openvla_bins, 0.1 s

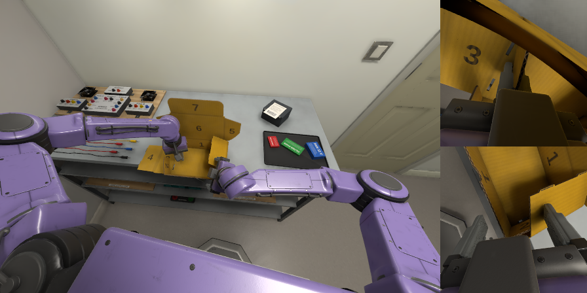R -23 102 596, -32 5 95, 30 -94 15, 94. L -187 52 727, 0 58 81, 98 -16 12, 7. Base. Head 13 53. Camera 1476, 0 -60 -80

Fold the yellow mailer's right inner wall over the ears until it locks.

126 123 133 126 129 127 255 128 128 128 128 128 128 0 128 128 128 128 128
